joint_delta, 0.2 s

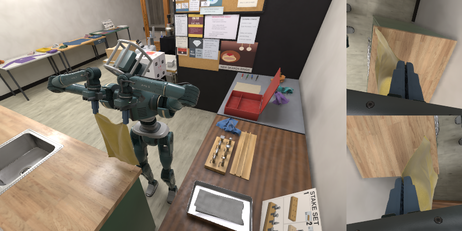R joints 129 37 -73 123 120 -107 10, 296 -123 489, 34 -5 -94, -93 14 -34, 2. L joints 136 36 -85 118 119 -94 -13, 325 91 485, 33 -5 -94, 93 -14 34, 2. Torso joints 507. Base. Camera 847 568 1005, -74 -30 -61, -33 94 -7

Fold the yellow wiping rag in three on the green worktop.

R500500500500500500500498 L500500500500500500500499 B500500500
